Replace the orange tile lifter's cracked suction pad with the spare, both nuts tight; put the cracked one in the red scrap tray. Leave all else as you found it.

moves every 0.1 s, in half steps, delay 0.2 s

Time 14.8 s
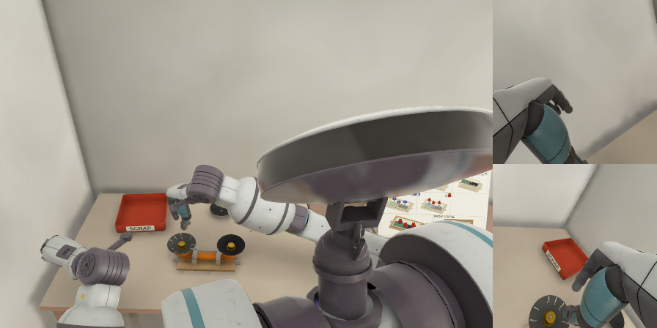C535 R453695457497600502441497581015t522533653i523583655m508554593e579686430 L384695412466586537587544478072t521505653i522379654m508446593e424716284

R500504494497500497500
hold
hold
hold
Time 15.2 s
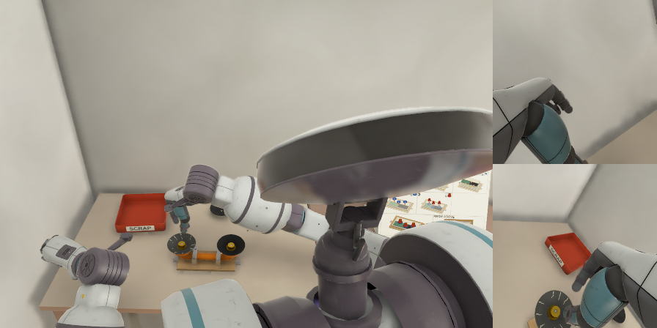C535 R453696455500600500442500581015t522533653i523583655m508554593e577685431 L384695412466586537587544478072t521505653i522379654m508446593e424716284

R500514500
R499532499
R500550497
R500556497
R501554499
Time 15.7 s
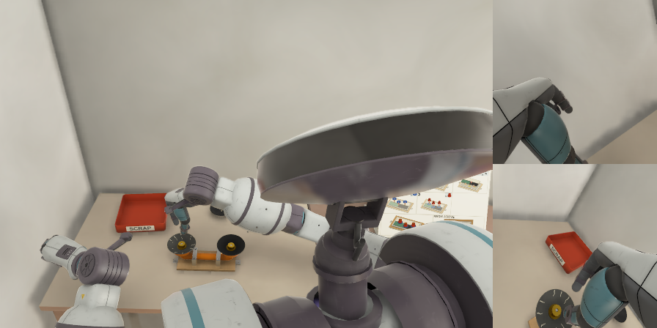C535 R453701455500600500442500581015t522533653i523583655m508554593e578687429 L384695412466586537587544477072t521505653i522379654m508446593e424716284

R500546500
R500536500
R500524500e508506497
R501512501e506500500
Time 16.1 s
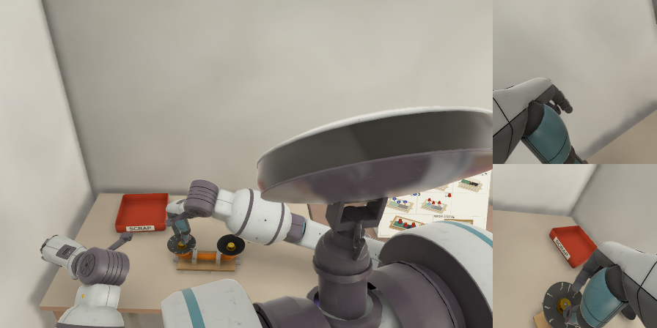C535 R453711455500600500442500581015t522533653i523583655m508554593e580691426 L384695412466586537587544477072t521505653i522379654m508446593e424716284

Re504500501
R500500500
hold
hold
